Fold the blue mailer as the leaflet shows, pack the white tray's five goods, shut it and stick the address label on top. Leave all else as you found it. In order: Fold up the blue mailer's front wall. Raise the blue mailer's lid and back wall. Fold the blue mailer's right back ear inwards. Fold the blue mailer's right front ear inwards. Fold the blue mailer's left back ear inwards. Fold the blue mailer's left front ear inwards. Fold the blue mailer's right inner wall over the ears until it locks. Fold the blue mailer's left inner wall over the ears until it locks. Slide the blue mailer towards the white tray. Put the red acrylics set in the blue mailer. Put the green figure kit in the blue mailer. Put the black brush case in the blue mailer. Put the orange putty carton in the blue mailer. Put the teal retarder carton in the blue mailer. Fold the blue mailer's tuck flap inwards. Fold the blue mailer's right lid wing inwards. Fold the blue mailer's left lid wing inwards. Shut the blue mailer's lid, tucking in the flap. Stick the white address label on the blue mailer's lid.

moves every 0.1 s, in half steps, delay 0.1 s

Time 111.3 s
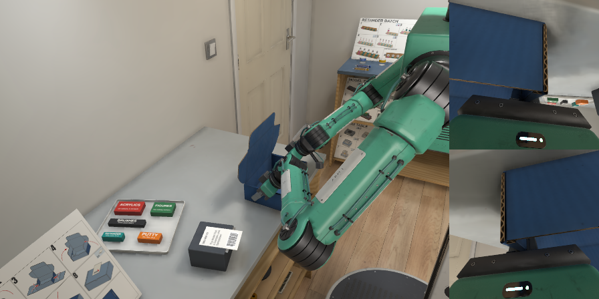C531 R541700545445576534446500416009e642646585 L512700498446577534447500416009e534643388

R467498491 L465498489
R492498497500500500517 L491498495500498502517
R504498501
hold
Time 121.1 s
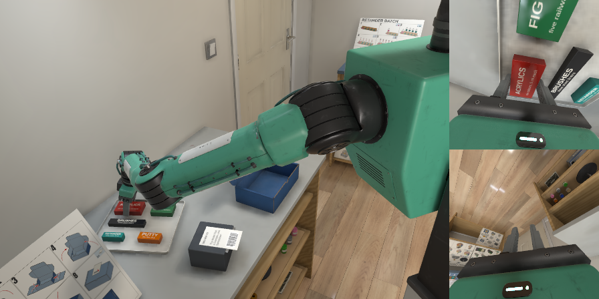C531 R645679527489593536405500470026e740606487 L399704498473596503488500401054e454620418

L502494500
L502474498502500500493
L500450498
L501438496500500500500
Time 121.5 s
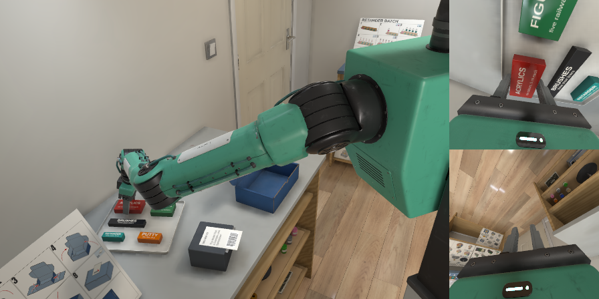C531 R645679527489593536405500470026e740606487 L399698498472596504488500401054e452618416

L502442498
L502462498
hold
hold
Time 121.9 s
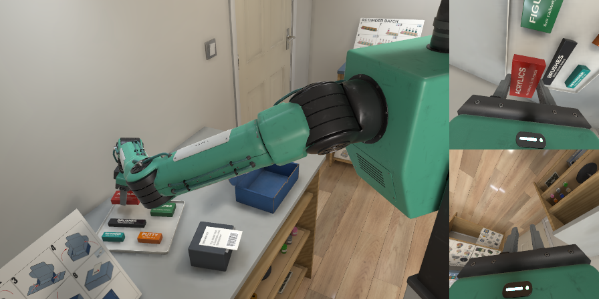C531 R645679527489593536405500470026e740606487 L399691498473596503488500401054e451615414

hold
L543462484500504500500
L587428468500508500500
L613430458500512500500e476452418
L626454456500516500500e482454431
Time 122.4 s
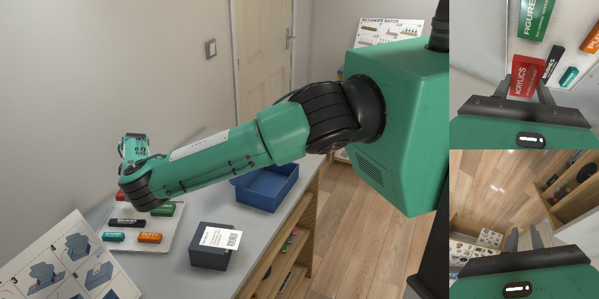C531 R645679527489593536405500470026e740606487 L414681492472596505483500401054e447608401

L632478456500518498500
L632494456500520498500
L632498456498520498500
L632498454498520500500
